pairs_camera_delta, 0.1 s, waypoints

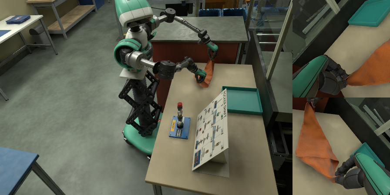R 413 -126 1576, 10 75 66, 99 -16 4, 0, tips 15 36 126, 24 49 125, 8 49 126, -10 43 56, -22 42 51. L 567 -344 1755, 12 74 66, -83 -29 48, 0, tips 15 -35 124, 25 -50 125, 6 -50 126, -10 -43 56, -22 -42 51. Base. Camera 1922, -12 -74 -66

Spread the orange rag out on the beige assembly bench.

R: position x=-10 y=-14 z=-16 rotation rx=-0.2 ry=-2.6 rz=-1.0 thumb thumb_x=+2 thumb_y=+25 thumb_z=-10 index index_x=-3 index_y=-10 index_z=-4 middle middle_x=-3 middle_y=-10 middle_z=-6 ring ring_x=+0 ring_y=+0 ring_z=+0 little little_x=+0 little_y=+0 little_z=+0 | L: position x=-12 y=-14 z=-13 rotation rx=-0.8 ry=-0.3 rz=-1.1 thumb thumb_x=+2 thumb_y=-19 thumb_z=-7 index index_x=-3 index_y=+9 index_z=-4 middle middle_x=+0 middle_y=+9 middle_z=-5 ring ring_x=+0 ring_y=+0 ring_z=+0 little little_x=+1 little_y=+1 little_z=+1 | base forward=+0 left=+0 turn_left=+0.0
